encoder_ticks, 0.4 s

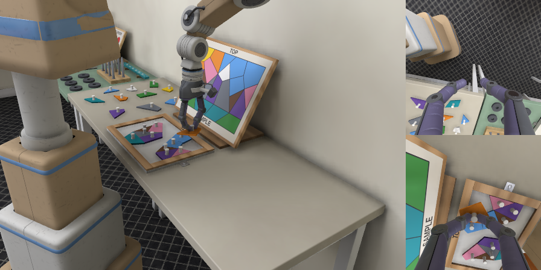R joints 81 39 -120 111 -59 -19 -6, 296 -278 73, 0 -1 -100, -96 27 0, 6, tips 0 -10 146, 0 13 146. L joints 104 70 -125 123 -70 -7 35, 270 411 171, 0 0 -100, 26 97 0, 25, tips 0 21 146, 0 -21 146. Torso joints 642. Base. Camera -551 -731 528, 80 39 -45, 45 -89 2
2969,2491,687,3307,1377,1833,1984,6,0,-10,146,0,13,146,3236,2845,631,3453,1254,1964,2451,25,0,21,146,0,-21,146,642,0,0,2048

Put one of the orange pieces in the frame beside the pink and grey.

2978,2371,685,3245,1373,1869,1851,0,0,-7,145,0,9,145,3239,2847,632,3454,1251,1966,2452,25,0,21,146,0,-21,147,641,0,0,2048
